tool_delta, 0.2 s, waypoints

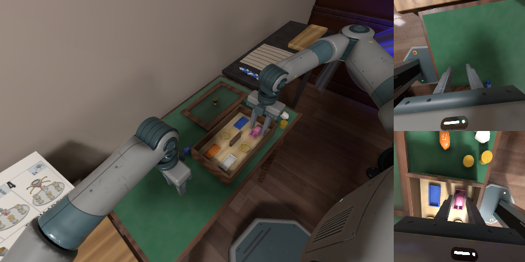R 216 644 510, 0 100 0, 72 1 -69, 42. L -105 571 236, 0 100 0, -72 0 69, 42. Base. Camera 702, -6 78 62, 100 7 0

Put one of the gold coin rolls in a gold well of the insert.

R502500484500500501500 L500500500 B500500500
